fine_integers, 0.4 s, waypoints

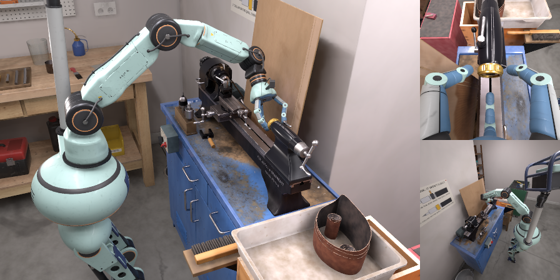R 598 -197 1096, 0 -71 -71, -86 36 -36, 68, tips 0 -42 146, 36 22 147, -36 21 146. Base. Camera -49 -1218 1755, 32 79 -52, 93 -37 0
59760,-19697,109627,12823,-22563,9319,6803,0,-4232,14635,3637,2153,14662,-3590,2076,14645,0,0,0

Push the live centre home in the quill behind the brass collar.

59723,-16155,112401,12866,-22597,9218,7605,0,-4831,14635,4135,2453,14662,-4195,2381,14649,9,13,0
